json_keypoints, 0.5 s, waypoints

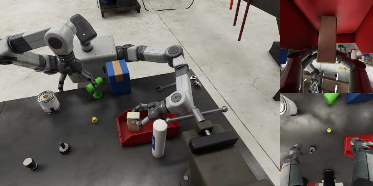R 551 -33 1151, 0 0 -100, 0 100 0, 126, tips 0 -75 146, 12 74 147, -12 74 147. L 663 192 994, -26 -81 -53, 95 -30 0, 35, tips 0 26 145, 12 -25 146, -12 -26 146. Camera 1171 127 1674, -69 13 -71, 22 97 -3
{"right": {"points": [551.2, -33.1, 1270.6, 551.0, -106.4, 1150.7, 551.0, 39.7, 1150.4], "thumb": [0.0, -74.9, 145.6], "index": [11.5, 73.6, 146.7], "middle": [-11.5, 73.6, 146.7]}, "left": {"points": [693.2, 289.2, 1058.0, 688.6, 184.1, 994.1, 636.5, 200.5, 994.2], "thumb": [0.0, 26.2, 144.6], "index": [11.5, -25.3, 146.1], "middle": [-11.5, -25.6, 145.9]}}

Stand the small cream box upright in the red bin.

{"right": {"points": [551.0, -33.1, 1270.7, 550.9, -106.3, 1150.8, 550.9, 39.8, 1150.6]}, "left": {"points": [693.1, 289.1, 1058.0, 695.8, 181.8, 994.0, 629.0, 202.8, 994.2], "thumb": [0.0, 34.6, 144.8], "index": [11.5, -32.1, 146.2], "middle": [-11.5, -32.4, 146.0]}}
